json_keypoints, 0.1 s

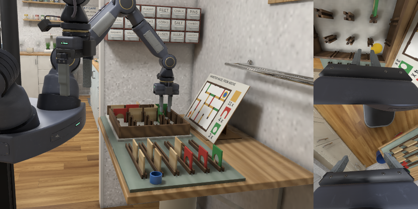R 321 -229 1124, 0 0 -100, 0 100 0, 110. L 418 471 912, 0 0 -100, 88 47 0, 27. Base. Camera 676 -943 1265, -20 95 -22, 98 22 4
{"right": {"points": [321.5, -229.0, 1244.3, 321.2, -294.3, 1124.4, 321.1, -164.3, 1124.1]}, "left": {"points": [418.5, 470.9, 1031.8, 438.8, 481.7, 911.7, 397.6, 459.6, 911.9]}, "base": [0.0, 0.0, 0.000]}

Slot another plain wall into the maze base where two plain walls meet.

{"right": {"points": [321.6, -229.0, 1244.2, 321.4, -294.1, 1124.3, 321.3, -164.1, 1124.2]}, "left": {"points": [439.1, 420.6, 1031.9, 459.4, 431.2, 911.8, 418.2, 409.1, 911.9]}, "base": [-0.3, 0.0, 0.000]}
